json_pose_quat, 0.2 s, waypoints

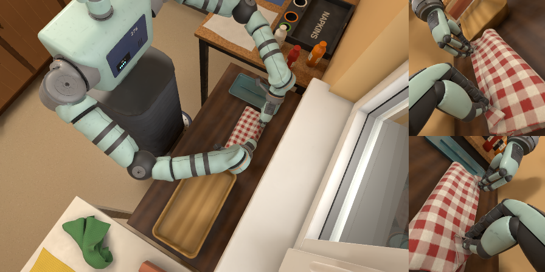R 591 -19 58, 0 1 -100, 25 97 1, 0, tips 13 25 104, 18 36 103, 4 37 105. L 588 115 57, 0 -2 -100, -23 97 -2, 0, tips 10 -29 103, 17 -32 102, 6 -37 105. Base. Camera 603 -333 984, -18 29 -94, 85 52 -1
{"right": {"position": [0.591, -0.019, 0.058], "rotation": [0.001, 0.128, 0.992, 0.006], "gripper": 0.000, "thumb": [0.013, 0.025, 0.104], "index": [0.018, 0.036, 0.103], "middle": [0.004, 0.037, 0.105]}, "left": {"position": [0.588, 0.115, 0.057], "rotation": [0.001, -0.116, 0.993, -0.009], "gripper": 0.000, "thumb": [0.010, -0.029, 0.103], "index": [0.017, -0.032, 0.102], "middle": [0.006, -0.037, 0.105]}, "base": [0.000, 0.000, 0.000]}

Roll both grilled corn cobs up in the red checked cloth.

{"right": {"position": [0.592, -0.019, 0.058], "thumb": [0.014, 0.042, 0.098], "index": [0.016, 0.028, 0.099], "middle": [0.004, 0.034, 0.102]}, "left": {"position": [0.589, 0.115, 0.058], "thumb": [0.014, -0.042, 0.098], "index": [0.016, -0.028, 0.099], "middle": [0.004, -0.033, 0.102]}}
